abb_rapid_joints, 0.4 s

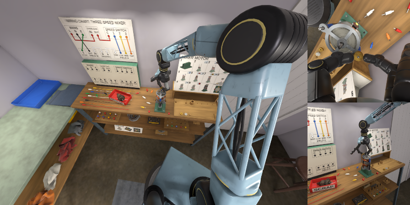R joints -32 33 19 95 -12 54 -7, 552 499 187, -1 0 -100, 47 88 0, 21, tips 0 -24 157, 30 115 165, 0 21 159, -30 115 165. Torso joints 530. Camera 14 242 806, 50 31 -81, 53 -85 0
MoveAbsJ [-32.1,32.9,18.9,94.7,-12.4,54.5,-6.8], vmax, fine, tool0;
g_MoveTo 20.9;
Set_thumb [0.0,-23.6,157.4];
Set_index [30.3,115.2,165.1];
Set_middle [0.0,20.6,159.4];
Set_ring [-30.3,115.0,164.9];
Set_torso [530.5];

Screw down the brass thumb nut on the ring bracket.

MoveAbsJ [-32.2,32.9,18.9,94.7,-12.5,54.5,-6.8], vmax, fine, tool0;
g_MoveTo 22.5;
Set_thumb [0.0,-24.6,157.4];
Set_index [30.3,112.6,167.9];
Set_middle [0.0,21.5,159.5];
Set_ring [-30.3,112.9,167.4];
